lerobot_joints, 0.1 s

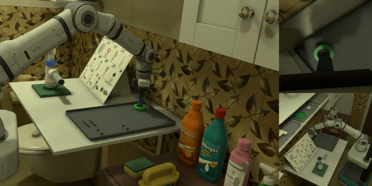R joints -22 55 66 0 60 36, 697 251 36, 0 -1 -100, -25 -97 1, 0. Torso joints 549. Base. Camera 158 -966 525, 38 87 -31, 93 -37 9
{"j1.pos": -21.6, "j2.pos": 54.6, "j3.pos": 65.9, "j4.pos": -0.2, "j5.pos": 59.8, "j6.pos": 35.9, "grip.pos": 0, "t1.pos": 549.3, "forward.pos": 0.0, "left.pos": 0.0, "turn_left.pos": 0.0}

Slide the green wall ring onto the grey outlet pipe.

{"j1.pos": -21.8, "j2.pos": 52.6, "j3.pos": 67.1, "j4.pos": -1.0, "j5.pos": 59.3, "j6.pos": 36.6, "grip.pos": 36, "t1.pos": 549.3, "forward.pos": 0.1, "left.pos": 0.0, "turn_left.pos": 0.0}
